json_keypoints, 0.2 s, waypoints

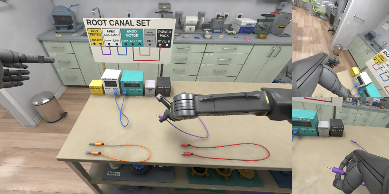R 492 -130 100, 10 48 -87, 74 -62 -26, 3, tips 16 27 91, 16 47 92, 6 38 53, -8 36 47, -18 35 43. L 444 208 410, 76 -45 -47, -33 -89 32, 81, tips 13 10 103, 18 -89 104, 3 -89 105, -11 -90 102, -24 -88 86. Base. Head -7 41. Camera 136 -10 554, 74 -10 -66, -13 -99 0
{"right": {"points": [480.0, -188.0, 204.0, 484.1, -122.8, 102.7, 500.8, -136.9, 96.9], "thumb": [15.6, 26.9, 90.5], "index": [15.9, 46.6, 92.1], "middle": [5.6, 37.6, 52.8], "ring": [-8.4, 36.1, 47.0], "little": [-18.1, 34.9, 42.7]}, "left": {"points": [353.2, 262.1, 466.9, 427.8, 163.4, 426.6, 460.6, 252.8, 394.1], "thumb": [12.6, 10.3, 103.3], "index": [17.8, -89.0, 104.3], "middle": [3.3, -89.5, 105.3], "ring": [-10.6, -90.1, 102.1], "little": [-23.6, -87.9, 85.7]}, "base": [0.0, 0.0, 0.000], "head": [-0.130, 0.720]}

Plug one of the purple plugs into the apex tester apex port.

{"right": {"points": [479.2, -187.0, 204.6, 484.4, -122.7, 103.0, 499.2, -135.1, 97.8], "thumb": [16.3, 32.5, 88.1], "index": [16.7, 41.2, 89.3], "ring": [-8.9, 35.6, 46.7], "little": [-17.7, 34.5, 42.8]}, "left": {"points": [352.1, 263.4, 467.1, 426.7, 164.7, 426.8, 459.6, 254.0, 394.3]}, "base": [14.1, 44.3, -0.094]}
